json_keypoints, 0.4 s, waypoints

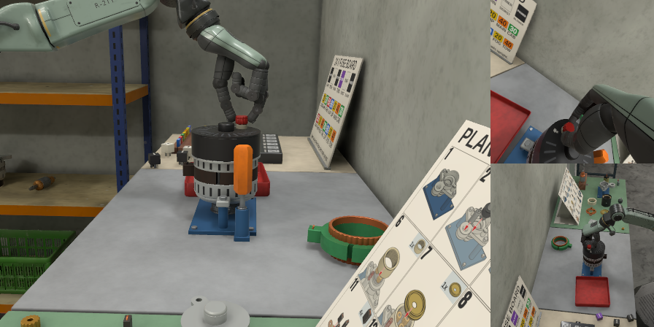R 640 -169 197, 0 0 -100, 86 -52 0, 8, tips 22 36 149, 21 75 149, 8 52 79, -13 49 70. Base. Camera 237 -950 323, 45 86 -25, 89 -46 2
{"arm": {"points": [640.6, -168.9, 317.2, 627.9, -162.1, 197.3, 652.2, -176.9, 197.2], "thumb": [22.2, 36.4, 148.5], "index": [20.9, 75.4, 149.3], "middle": [8.3, 52.4, 79.1], "ring": [-13.1, 49.0, 70.4]}, "base": [0.0, 0.0, 0.000]}

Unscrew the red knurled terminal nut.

{"arm": {"points": [639.8, -170.2, 317.3, 625.2, -163.8, 197.3, 654.2, -176.2, 197.3], "thumb": [21.5, 33.7, 148.7], "index": [21.6, 77.5, 149.6], "middle": [8.3, 52.5, 80.7], "ring": [-13.2, 48.4, 72.1]}}
